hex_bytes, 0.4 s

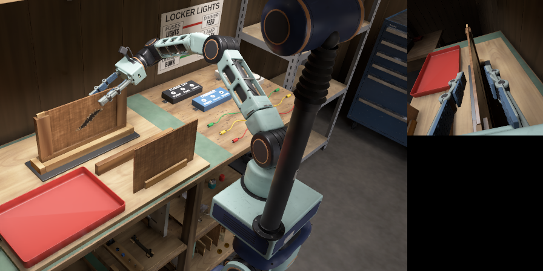R -272 801 1283, -62 42 -67, -73 0 68, 42. Base. Camera 1026, 7 58 81, 99 -12 0

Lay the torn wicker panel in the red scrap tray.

7CC803817800800800B2E800800800
